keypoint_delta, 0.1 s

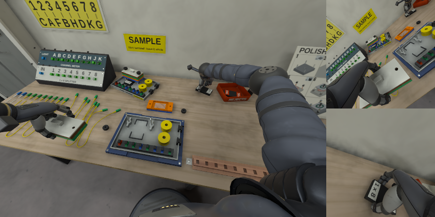R 282 519 674, 0 100 0, 59 0 81, 58, tips 15 8 124, 24 81 125, 6 81 125, -10 41 66, -21 39 59. L -374 358 234, 0 100 0, -26 0 -97, 65, tips 15 -6 125, 24 -86 126, 6 -86 126, -10 -43 56, -22 -42 51. Base. Head -15 48. Camera 1332, 0 74 67, 100 0 0

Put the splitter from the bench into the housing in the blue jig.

R500500500510500514490500486t501517499i499493499m500493498r500500497l500500497 L500500500504499514496499486t500482499i500508500m500509499r500501500l500500500 B500500500
